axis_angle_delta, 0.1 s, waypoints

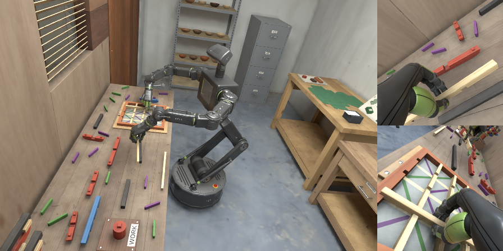R 483 -150 41, 3 6 -100, 36 93 7, 8, tips 15 34 124, 24 56 126, 6 57 125, -10 43 56, -22 42 51. L 656 315 109, -1 -1 -100, -98 20 0, 8, tips 15 -35 125, 24 -58 125, 6 -58 125, -10 -43 56, -22 -42 51. Base. Camera 901 1420 984, -37 -75 -54, -92 35 14

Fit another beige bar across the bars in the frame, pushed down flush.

right position: 0.0 0.0 -0.2; gripper: 0.0; thumb: 0.1 1.0 -0.3; index: -0.1 -0.6 -0.2; middle: 0.0 -0.5 -0.2; ring: 0.0 0.0 0.0; little: 0.0 0.0 0.0
left position: 0.0 0.1 0.0; rotation: 0.03 -0.05 -1.00 0.5; gripper: 0.0; thumb: 0.1 -1.0 -0.3; index: -0.1 0.5 -0.1; middle: 0.0 0.4 -0.2; ring: 0.0 0.0 0.0; little: 0.0 0.0 0.0
base: 0.0 0.1 0.0
